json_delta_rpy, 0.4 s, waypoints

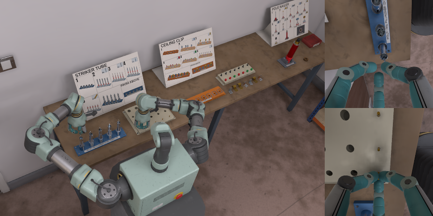R 484 -210 40, 0 0 -100, -87 50 0, 0, tips 0 -9 146, 7 4 146, -6 3 146. L 531 150 172, 0 0 -100, -93 -37 0, 10, tips 0 13 147, 11 -6 146, -11 -6 147. Base. Camera -476 455 1687, 48 -40 -78, -52 -85 11

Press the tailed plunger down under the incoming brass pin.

{"right": {"position": {"x": -1.4, "y": 36.0, "z": 30.0}, "rotation": {"roll": -0.3, "pitch": -7.7, "yaw": 0.0}, "thumb": {"thumb_x": 0.0, "thumb_y": 3.1, "thumb_z": -1.5}, "index": {"index_x": -5.4, "index_y": -3.4, "index_z": -2.9}, "middle": {"middle_x": 5.1, "middle_y": -2.6, "middle_z": -2.9}}, "left": {"position": {"x": -0.9, "y": 0.0, "z": 0.2}, "rotation": {"roll": 0.0, "pitch": -0.1, "yaw": 0.2}, "thumb": {"thumb_x": 0.0, "thumb_y": 1.0, "thumb_z": -1.3}, "index": {"index_x": 0.2, "index_y": -0.2, "index_z": 0.1}, "middle": {"middle_x": -0.2, "middle_y": -0.2, "middle_z": 0.1}}, "base": {"forward": 0.1, "left": -0.6, "turn_left": 0.0}}
